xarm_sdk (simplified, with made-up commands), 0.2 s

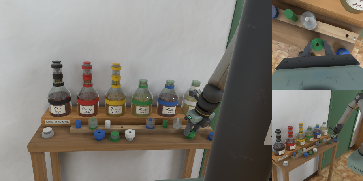R 496 -84 774, 32 11 -94, 35 -94 0, 39. Base. Camera -205 273 1228, 92 -14 -35, -13 -99 6
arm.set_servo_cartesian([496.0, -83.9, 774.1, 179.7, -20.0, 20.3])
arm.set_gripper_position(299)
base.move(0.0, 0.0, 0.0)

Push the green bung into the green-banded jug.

arm.set_servo_cartesian([496.0, -83.9, 786.1, 179.7, -20.0, 20.3])
arm.set_gripper_position(4)
base.move(0.0, -0.1, 0.0)
